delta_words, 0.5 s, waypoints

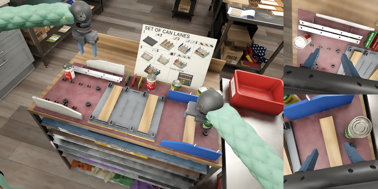R 293 659 455, 9 94 33, 96 0 -27, 72. L -235 559 760, 0 100 0, 97 0 -26, 60. Camera 756, 5 75 66, 100 -7 0

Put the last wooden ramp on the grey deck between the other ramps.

R right 6 down 69 away 23 tipaway 0 L right 1 down 1 away 1 tipaway 0
